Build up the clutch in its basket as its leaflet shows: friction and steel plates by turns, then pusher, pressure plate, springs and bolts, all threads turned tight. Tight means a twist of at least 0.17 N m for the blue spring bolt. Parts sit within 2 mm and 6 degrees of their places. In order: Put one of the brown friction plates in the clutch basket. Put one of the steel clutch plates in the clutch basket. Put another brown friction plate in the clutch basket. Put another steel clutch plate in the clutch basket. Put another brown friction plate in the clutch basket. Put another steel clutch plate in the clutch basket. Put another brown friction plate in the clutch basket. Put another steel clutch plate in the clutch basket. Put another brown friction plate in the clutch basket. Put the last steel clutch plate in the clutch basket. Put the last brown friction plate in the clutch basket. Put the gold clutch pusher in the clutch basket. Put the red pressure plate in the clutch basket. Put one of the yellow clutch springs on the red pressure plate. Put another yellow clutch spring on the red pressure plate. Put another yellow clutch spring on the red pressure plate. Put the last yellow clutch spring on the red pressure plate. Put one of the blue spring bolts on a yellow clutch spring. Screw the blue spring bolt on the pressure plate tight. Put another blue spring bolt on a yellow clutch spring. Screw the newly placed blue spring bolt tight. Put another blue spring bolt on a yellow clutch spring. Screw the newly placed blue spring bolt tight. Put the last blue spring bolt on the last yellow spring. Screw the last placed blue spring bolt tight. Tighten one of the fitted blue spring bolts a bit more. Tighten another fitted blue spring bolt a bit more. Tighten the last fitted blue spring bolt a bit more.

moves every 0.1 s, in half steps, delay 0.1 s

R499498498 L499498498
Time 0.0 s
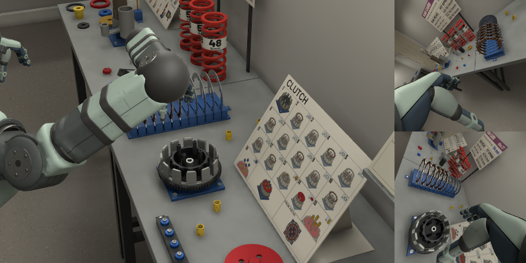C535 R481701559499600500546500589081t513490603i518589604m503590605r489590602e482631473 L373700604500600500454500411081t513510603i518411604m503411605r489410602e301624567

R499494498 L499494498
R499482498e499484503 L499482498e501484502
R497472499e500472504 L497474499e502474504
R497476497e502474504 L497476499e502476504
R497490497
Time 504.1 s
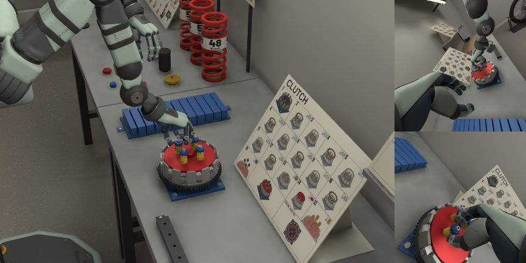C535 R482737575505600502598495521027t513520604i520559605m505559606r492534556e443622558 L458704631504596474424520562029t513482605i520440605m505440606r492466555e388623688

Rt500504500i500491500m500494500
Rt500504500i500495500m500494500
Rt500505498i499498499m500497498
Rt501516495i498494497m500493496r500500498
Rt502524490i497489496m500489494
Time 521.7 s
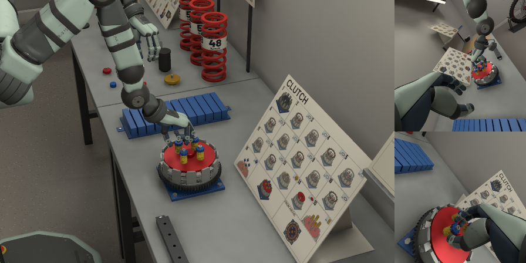C535 R483737574505600501594494534028t513519604i520560605m505560605r492534555e443622557 L459704631504596474424520562029t513482605i520440605m505440606r492466555e388623688

Rt500504500i500496500m500495500
Rt500507500i500492500m500492500
Rt500510500i500492500m500495500
Rt500504500m500494500
Rt500502499i500498499m500497498
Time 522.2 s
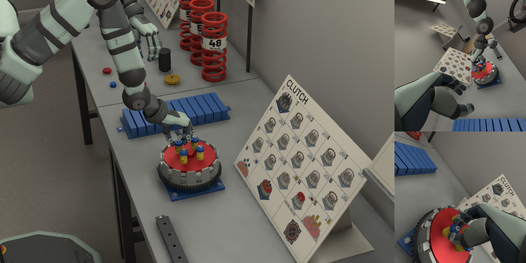C535 R483737574506600502593494537017t513524605i520553606m505554606r492534555e444622553 L459704631504596474424520562029t513482605i520440605m505440606r492466555e388623688

Rt501513495i499493497m500492496r500500498
Rt502523491i498488496m500488494
Rt503526489i498487495m499487494r500500497
Ri497486495m499487494
Rm499487494r500500498
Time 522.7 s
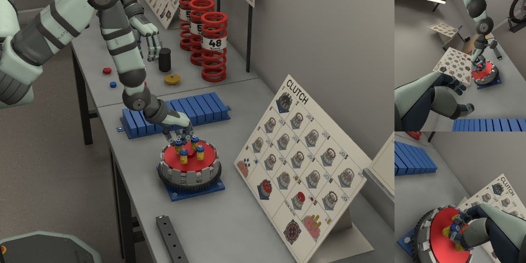C535 R483737574505600502593494537014t513526604i521553605m505552605r492534553e444622553 L459704631504596474424520562029t513482605i520440605m505440606r492466555e388623688

R497498499500504500500r500500498
R497498499500510500500r500500498
R497498499500514500500
R497498499500514500500r500500498
R497498499500514500500
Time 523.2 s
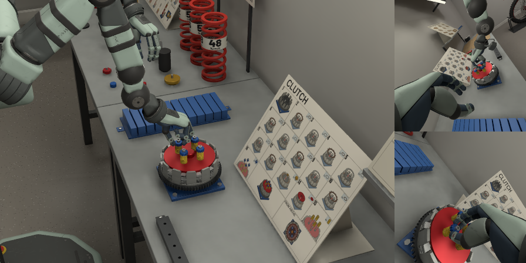C535 R483737575505600502596494529014t512526604i519553605m504552605r492534550e443622557 L459704631504596474424520562029t513482605i520440605m505440606r492466555e388623688

R499498498500514500500
R499498498500514500500r500501499
R499498498500514500500
R499498498500514500500
R499498498499514498500
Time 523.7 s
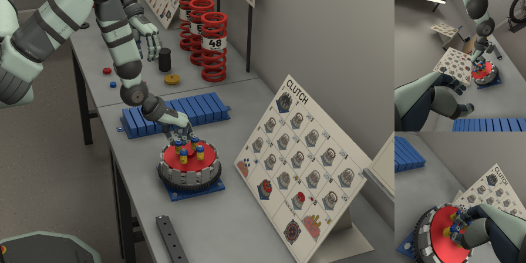C535 R483737575505600501598495517013t510526603i519552605m504552605r492535548e441622562 L458704631504596474424520562029t513482605i520440605m505440606r492466555e388623688

R499498498499514498500t507525490r500501499
R498498496500514500500
R498498496500514500500
R498498496500514500500t509525489r500501499
hold
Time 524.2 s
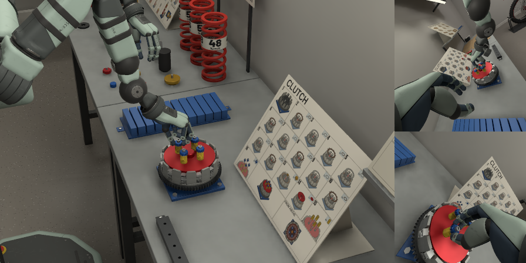C535 R483737575506600500600494503013t508526603i520551605m505552605r492536547e439623569 L459704631504596474424520562029t513482605i520440605m505440606r492466555e388623688

hold
R498498496500504500500
R498498496500508500500t511525489
R499498498500508500500
R499498498500508500500
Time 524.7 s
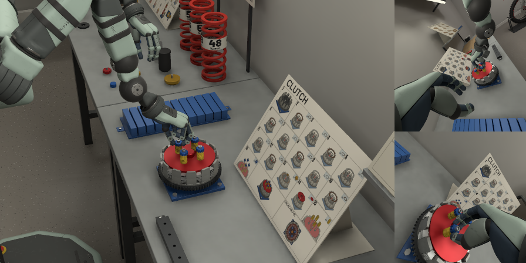C535 R483737575506600500600494499013t509526604i520552605m505552605r492536546e438623570 L458704631504596474424520562029t513482605i520440605m505440606r492466555e388623688

R497498499500508500500
R498498496500508500500
R498498496500506500500
R498498494500506500500t499522490m500486493
R494500492500508500500t493514494i499489496m500486494
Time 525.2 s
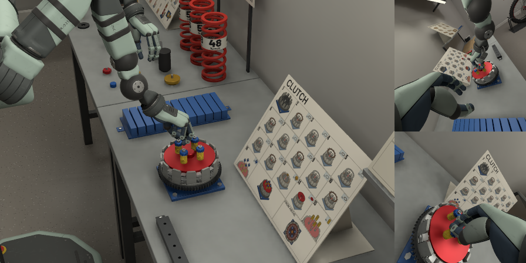C535 R484737575506600500600494493000t523542598i519548604m504551605r492536546e437624572 L459704631504596474424520562029t513482605i520440605m505440606r492466555e388623688

R489498494498508501500t494507498i499489496m500488495
R488500498499506503500m500490496
R489504500501506502500e507504497
Rt495503499i499489496m500491496
Rt494500500i499491497m499493497
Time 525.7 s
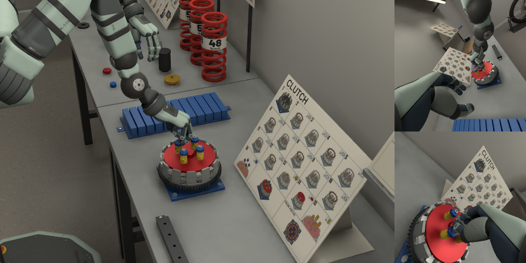C535 R484736574507600499599493486000t520544598i519549605m505547604r492536546e437624573 L459704631504596474424520562029t513482605i520440605m505440606r492466555e388623688

Rt494498501i499492497m499494497
Rt494496502i499493498m499495498
Rt494495502i499494498m500496498
Rt494491504i500498499m500500499r500499502
Rt493482506i500505500m500507501r500498505
Rt493476506i500510500m500512501r500499506
Rt492474506m500512501r500499507
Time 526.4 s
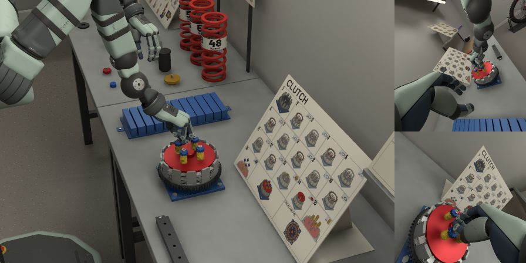C535 R484736575507600500599493486000t519542598i520552605m505550604r492535550e437624573 L459704631504596474424520562029t513482605i520440605m505440606r492466555e388623688

Rt491471506i500506500
Rt490470505r500499503
R491510495t490471503
Rt492474502
Rt500501500m500499500
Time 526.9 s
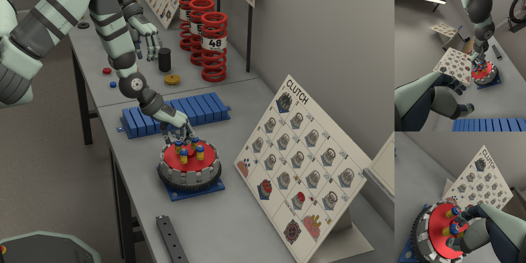C535 R482737575506600499599494486037t509510604i520559605m505560605r492534556e437624573 L458704631504596474425520562029t513482605i520440605m505440606r492466555e388623688

Rt504511500
hold
Rt503507500
hold
hold
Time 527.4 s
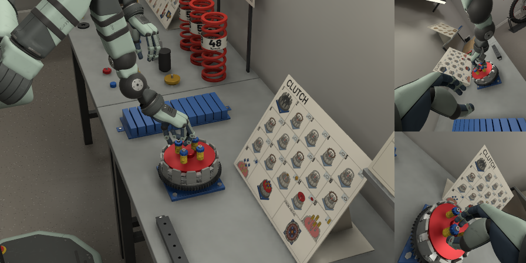C535 R483737575506600499599494486029t512518604i520559605m505559605r492534556e437624573 L458704631504596474424520562029t513482605i520440605m505440606r492466555e388623688

R499482498t500501500
R499466494500498500500
R502470484501484502500
R506482473500468504500
R512494462499454507500e520486420
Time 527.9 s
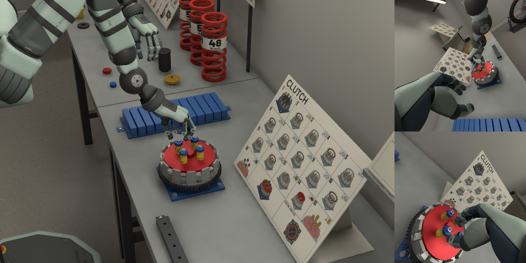C535 R483732573505600500600495495028t513519604i520559605m505559605r492534556e436619568 L458704631504596474424520562029t513482605i520440605m505440606r492466555e388623688

R515502454499444507500e525496413
R512510462500454504500e529508420
R507518475501470502500e528518444
R502524488501484502500
R499528498
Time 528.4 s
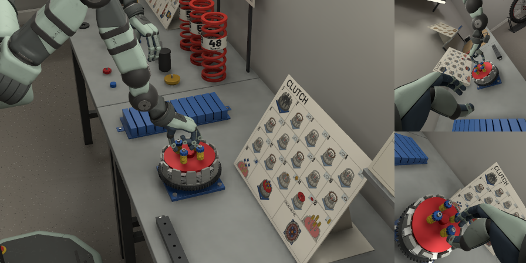C535 R487734564500600500595499532028t513519604i520559605m505559605r492534556e442619548 L459704630504596474424520562029t513482605i520440605m505440606r492466555e388623688

R496520502
hold
hold
hold
hold
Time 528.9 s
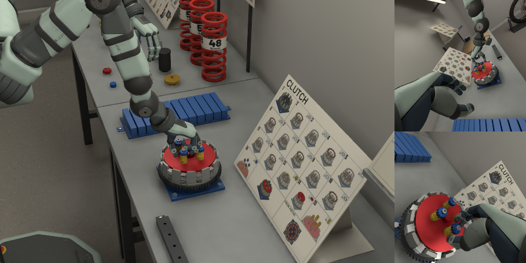C535 R486738564500600500594500533028t513519604i520559605m505559605r492534556e445622547 L458704631504596474424520562029t513482605i520440605m505440606r492466555e388623688

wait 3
R497496499502486495500
R496496500502474490500
R497496499503482492500
R497498499501494497500t500502500i500499500m500499500
Rt500505500i500496500m500496500
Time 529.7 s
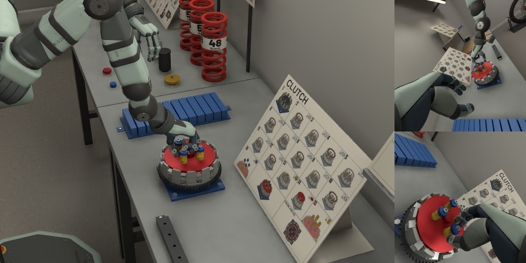C535 R486737564505600502589495544028t513519604i520559605m505559605r492534556e446623541 L459704631504596474424520562029t513482605i520440605m505440606r492466555e388623688

Rt500508500i500492500m500492500
Rt500506500i500492500
Rt500506498i500498499m500498499r500500499
Rt501514495i499496498m500495497r500500497
Rt502523491i498492497m500491496
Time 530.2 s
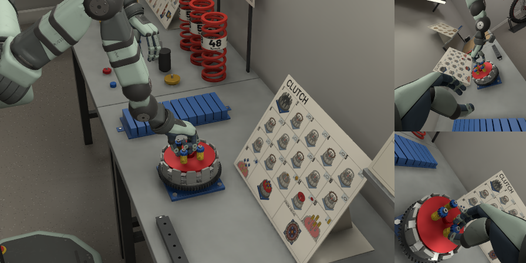C535 R486737564505600502589495545017t513524605i520553605m505554605r492534556e446623541 L459704631504596474424520562029t513482605i520440605m505440606r492466555e388623688

Ri498491497m500490496
Rt502522491i499489496m500488495r500500498
Rr500500498
Rt501518493i499491497m500489496r500500498
R500498500500508500500t500516494i498492498m500491496r500500498
R500498500500516500500r500500498
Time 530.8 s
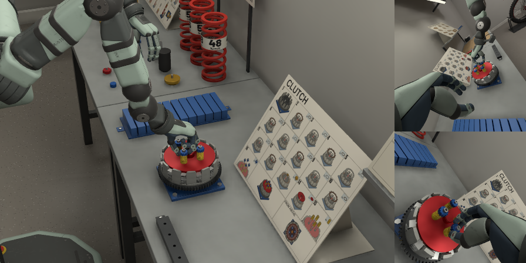C535 R486737564505600502590495542014t514527604i520553605m506554605r492534551e446623542 L459704631504596474424520562029t513482605i520440605m505440606r492466555e388623688

R498498501499518498500m499491497r500500498
R497498499499518498500
R499498498502520499500
R499498498502520499500t503517494i499493498r500501499
R499498498500518500500t504519494m500490496
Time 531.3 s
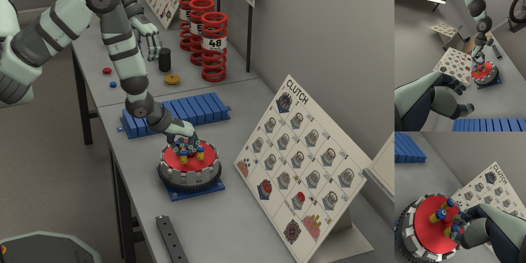C535 R486737564505600502596494527014t511526604i520552605m505554605r492534549e445623548 L458704631504596474424520562029t513482605i520440605m505440606r492466555e388623688

R499498498500518500500t505521492i499491497m500489495
R499498498500520500500t505524490i498490496m500487494r500501499
R499498498500518500500t506525489i498490496
R499498498499512498500
Rr500501499
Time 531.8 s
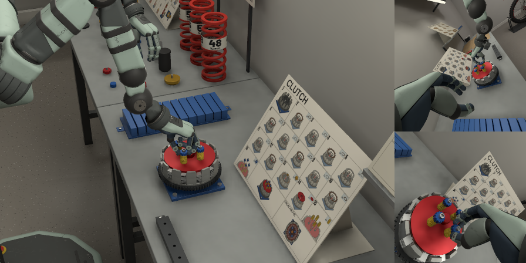C535 R486737564505600501599495511013t510527604i520551604m506554605r492535547e444622556 L458704631504596474424520562029t513482605i520440605m505440606r492466555e388623688

hold
hold
R500496496500502500500t509525489m499486493
R500496496500506500500
R499498498500508500500
R499498498500508500500
